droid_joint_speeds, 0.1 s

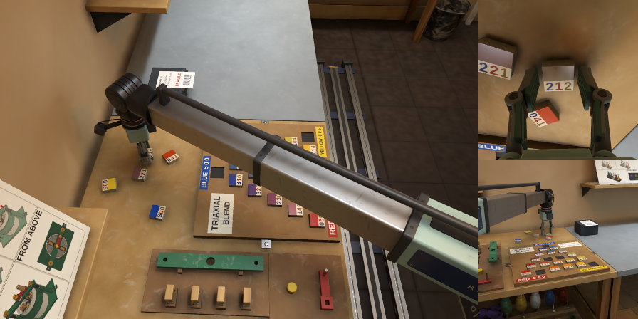R joints 31 88 258 258 0 -88 -47, 883 -508 21, 0 0 -100, 27 -96 0, 46. Torso joints 648. Base. Camera 594 131 842, 2 -60 -80, -100 -3 0

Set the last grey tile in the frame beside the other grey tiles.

[0.00, 0.00, 0.000, 0.000, 0.00, 0.00, 0.00, 0.72, 0.000, 0.000, 0.000, 0.00]
